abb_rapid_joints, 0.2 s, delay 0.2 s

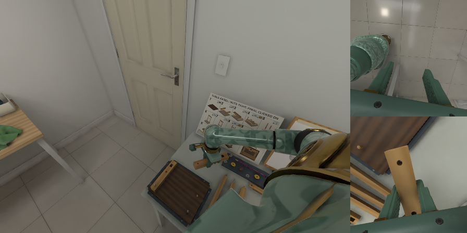R joints 6 62 -35 105 77 -85 163, 310 -391 123, 0 -1 -100, 95 -30 0, 29. L joints 51 80 -49 118 122 -114 -6, 354 401 368, -1 0 -100, 98 18 -1, 54. Torso joints 470. Base. Head -35 42. Camera 98 -48 765, 61 -43 -67, -57 -82 0
T_ROB_R: MoveAbsJ [6.2,61.5,-35.4,104.6,77.0,-85.0,163.3], vmax, fine, tool0;
T_ROB_R: g_MoveTo 29.0;
T_ROB_L: MoveAbsJ [50.6,79.8,-48.9,118.0,122.1,-114.5,-6.3], vmax, fine, tool0;
T_ROB_L: g_MoveTo 54.2;
Set_torso [470.5];
Set_base [0.0,0.0,0.0];
Set_head [-34.9,42.0];

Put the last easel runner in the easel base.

T_ROB_R: MoveAbsJ [7.4,53.8,-43.5,113.1,69.0,-92.9,161.8], vmax, fine, tool0;
T_ROB_R: g_MoveTo 0.0;
T_ROB_L: MoveAbsJ [50.6,79.8,-48.9,118.0,122.1,-114.4,-6.4], vmax, fine, tool0;
